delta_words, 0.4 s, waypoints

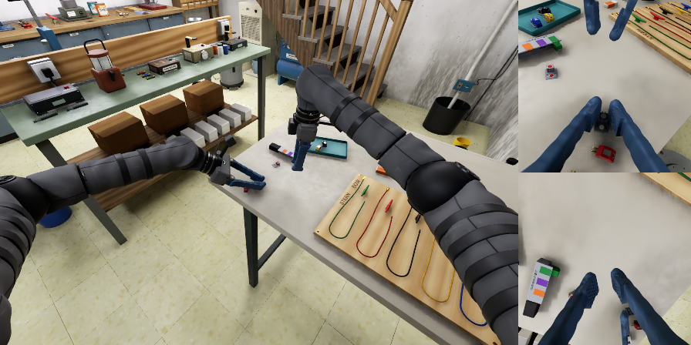R 120 474 534, -4 100 1, -6 1 -100, 19. L 2 528 504, 83 55 10, 11 0 -99, 10. Camera 551, 0 69 72, 100 0 0

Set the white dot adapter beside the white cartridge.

R tipaway 0 L down 1 open 11
